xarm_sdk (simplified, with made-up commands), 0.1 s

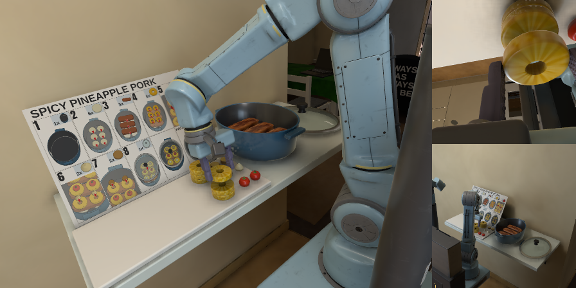R 325 200 83, -18 0 -98, 1 -100 0, 55. Camera -124 479 432, 73 -50 -46, -61 -79 -11
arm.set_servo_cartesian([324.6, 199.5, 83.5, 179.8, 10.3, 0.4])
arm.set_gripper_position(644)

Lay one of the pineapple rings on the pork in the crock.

arm.set_servo_cartesian([335.9, 167.8, 114.6, 179.8, 10.3, 0.4])
arm.set_gripper_position(590)
